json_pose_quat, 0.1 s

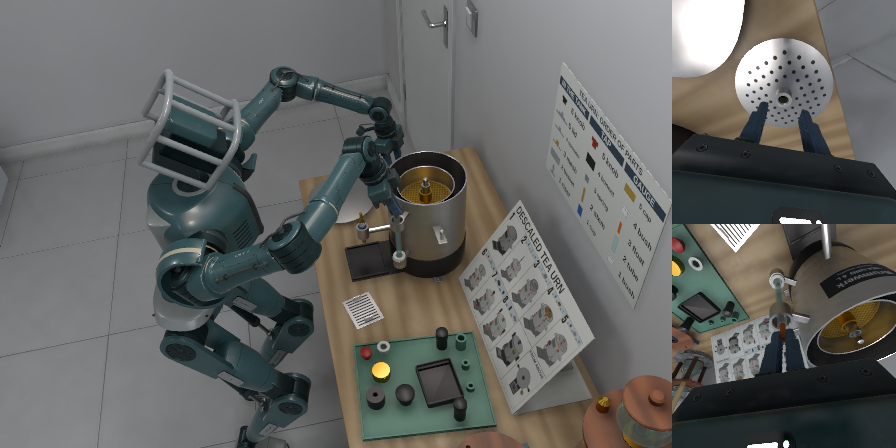R 509 -17 306, 35 1 -94, -2 100 0, 7. L 511 436 55, 15 -8 -98, 50 87 1, 44. Base. Camera 518 -1146 1432, -10 69 -71, 99 2 -11
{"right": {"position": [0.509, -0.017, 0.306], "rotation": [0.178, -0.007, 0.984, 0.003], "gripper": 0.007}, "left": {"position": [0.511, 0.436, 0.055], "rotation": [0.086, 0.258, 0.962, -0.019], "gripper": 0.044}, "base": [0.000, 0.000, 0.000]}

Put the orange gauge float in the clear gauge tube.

{"right": {"position": [0.509, -0.017, 0.300], "gripper": 0.000}}
